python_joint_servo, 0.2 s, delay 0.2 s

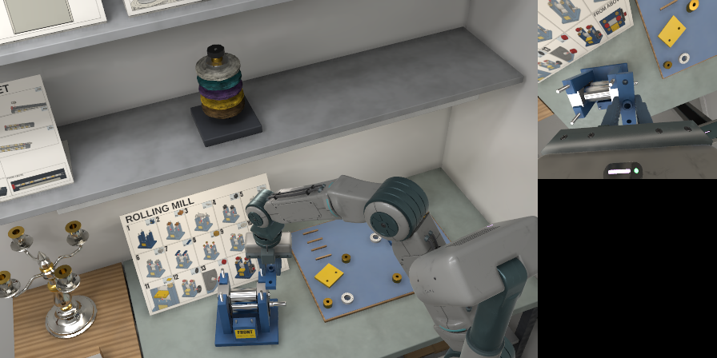R joints -33 29 4 95 -2 56 59, 493 304 207, 0 -1 -100, -37 -93 0, 26. Torso joints 579. Base. Camera -442 553 1417, 71 -20 -68, -33 -94 -6
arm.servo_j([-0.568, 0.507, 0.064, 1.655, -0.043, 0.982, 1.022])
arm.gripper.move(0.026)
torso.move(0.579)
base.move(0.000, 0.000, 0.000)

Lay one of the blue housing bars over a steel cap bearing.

arm.servo_j([-0.597, 0.544, 0.078, 1.590, -0.047, 1.004, 1.028])
arm.gripper.move(0.000)
